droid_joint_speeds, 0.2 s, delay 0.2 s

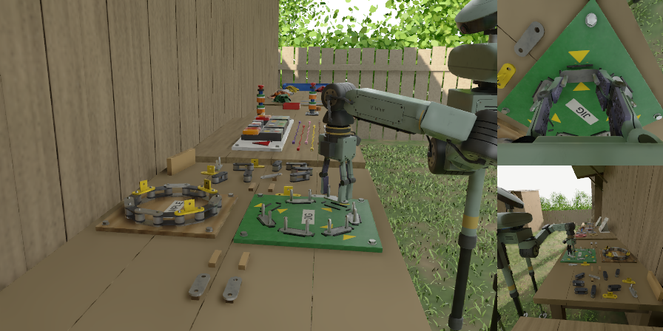R joints -88 106 68 127 64 97 92, 551 123 58, 0 0 -100, -71 70 0, 57. Torso joints 576. Base. Camera 641 1258 412, 12 -96 -25, -99 -12 0

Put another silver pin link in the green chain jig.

[0.00, -0.04, 0.06, 0.03, 0.07, -0.03, -0.01, 0.60, 0.000, 0.000, 0.000, 0.00]
